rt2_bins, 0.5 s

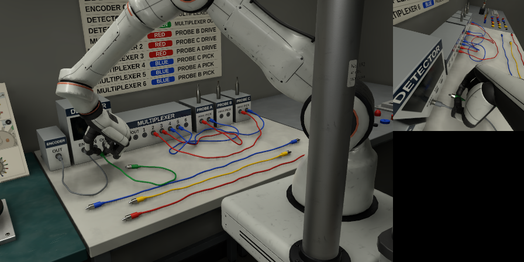R 685 305 39, 39 25 -88, 3 -96 -26, 0, tips 24 50 155, 27 77 157, 9 64 89, -15 61 80, -32 59 73. Base. Camera -376 525 482, 83 -44 -34, -48 -88 -4

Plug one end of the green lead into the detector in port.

0 129 128 128 128 128 130 255 128 124 130 128 131 130 128 128 127 128 128 128 128 128 128 128 128 128
